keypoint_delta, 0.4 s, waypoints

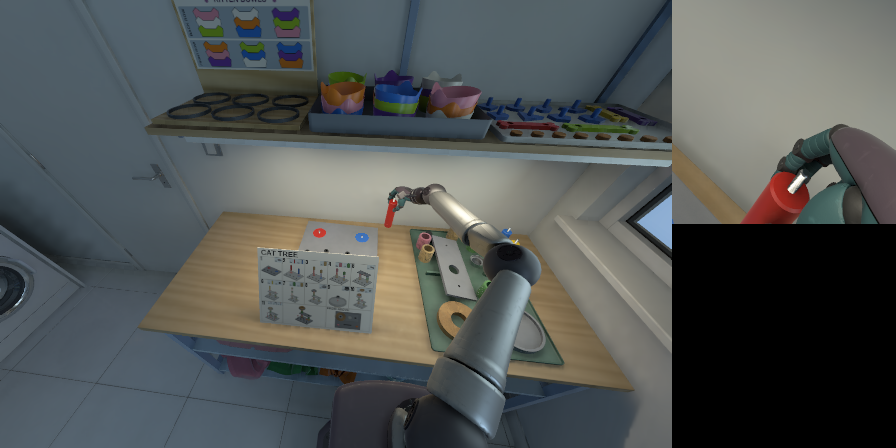R 253 624 776, -25 95 20, -19 -25 95, 29, tips 15 25 124, 23 69 125, 6 68 125, -10 43 56, -22 42 50. Base. Camera 861, 0 69 73, 100 0 0

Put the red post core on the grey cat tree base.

R500500500497496515502503487t503530489i498486496m500486495r500499500l500500500 B499625500
